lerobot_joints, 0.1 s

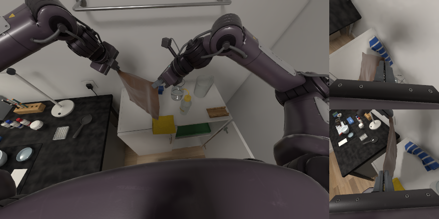R joints 76 46 -59 117 -70 3 103, 469 -9 702, 21 65 -73, 86 -47 -18, 2. L joints 102 46 -86 101 -77 -14 16, 606 172 701, 55 -9 -83, 65 -58 49, 2. Torso joints 790. Base. Camera 125 -8 1039, 54 -6 -84, -11 -99 0
{"right_j1.pos": 76.0, "right_j2.pos": 45.9, "right_j3.pos": -58.8, "right_j4.pos": 117.1, "right_j5.pos": -69.9, "right_j6.pos": 3.1, "right_j7.pos": 102.7, "right_grip.pos": 2, "left_j1.pos": 101.7, "left_j2.pos": 46.4, "left_j3.pos": -86.0, "left_j4.pos": 101.4, "left_j5.pos": -76.9, "left_j6.pos": -14.2, "left_j7.pos": 16.3, "left_grip.pos": 2, "t1.pos": 790.4, "forward.pos": 0.0, "left.pos": 0.0, "turn_left.pos": 0.0}

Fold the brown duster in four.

{"right_j1.pos": 75.3, "right_j2.pos": 46.0, "right_j3.pos": -58.3, "right_j4.pos": 118.4, "right_j5.pos": -70.1, "right_j6.pos": 2.5, "right_j7.pos": 108.1, "right_grip.pos": 2, "left_j1.pos": 105.3, "left_j2.pos": 43.6, "left_j3.pos": -91.2, "left_j4.pos": 99.2, "left_j5.pos": -75.1, "left_j6.pos": -10.9, "left_j7.pos": 11.8, "left_grip.pos": 0, "t1.pos": 790.5, "forward.pos": 0.1, "left.pos": 0.0, "turn_left.pos": 0.0}
